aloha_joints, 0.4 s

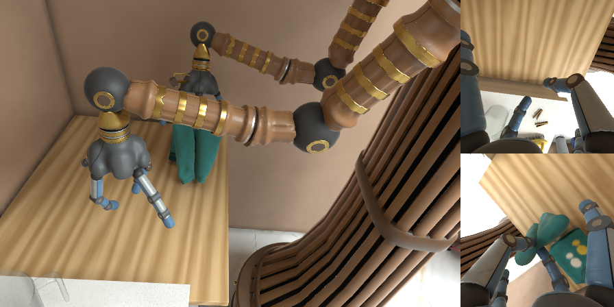R joints 0 3 -1 102 20 -106 88, 548 -146 249, -4 33 -94, 12 -93 -34, 3, tips 0 -14 176, 115 0 177, 1 9 173, -116 0 177. L joints -39 21 49 90 -17 -104 48, 654 225 266, 0 0 -100, -49 -87 0, 43, tips 0 31 179, 146 0 157, 0 -31 178, -146 0 157. Torso joints 718. Camera 415 692 827, 1 -77 -63, -99 -10 12
[-0.676, 0.374, 0.857, 1.573, -0.291, -1.813, 0.841, 0.22, 0.000, 0.031, 0.179, 0.146, 0.000, 0.157, 0.000, -0.031, 0.178, -0.146, 0.000, 0.157, 0.009, 0.055, -0.011, 1.773, 0.356, -1.853, 1.544, 0.01, 0.000, -0.014, 0.176, 0.115, 0.000, 0.177, 0.001, 0.009, 0.173, -0.116, 0.000, 0.177, 0.718]

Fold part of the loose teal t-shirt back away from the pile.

[-0.676, 0.374, 0.857, 1.580, -0.291, -1.820, 0.840, 0.22, 0.000, 0.031, 0.179, 0.145, 0.000, 0.158, 0.000, -0.030, 0.178, -0.145, 0.000, 0.158, -0.009, 0.056, 0.009, 1.781, 0.356, -1.862, 1.544, 0.00, 0.000, -0.005, 0.171, 0.116, 0.000, 0.177, 0.000, 0.000, 0.168, -0.116, 0.000, 0.177, 0.711]
